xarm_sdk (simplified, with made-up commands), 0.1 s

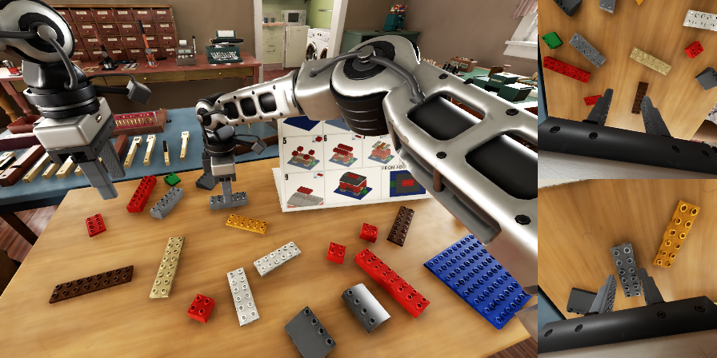R 557 -40 39, 0 1 -100, -100 7 0, 38. L 474 147 179, 0 0 -100, -100 0 0, 46. Base. Camera 123 -24 409, 76 -22 -62, -28 -96 0
right.set_servo_cartesian([556.5, -39.9, 38.7, 179.8, 0.6, -93.8])
right.set_gripper_position(292)
left.set_servo_cartesian([473.8, 146.9, 179.0, 179.9, 0.0, -89.9])
left.set_gripper_position(359)
base.move(0.0, 0.0, 0.0)

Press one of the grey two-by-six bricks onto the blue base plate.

right.set_servo_cartesian([556.0, -40.8, 31.5, 179.7, 0.6, -93.8])
base.move(0.2, 0.0, 0.0)
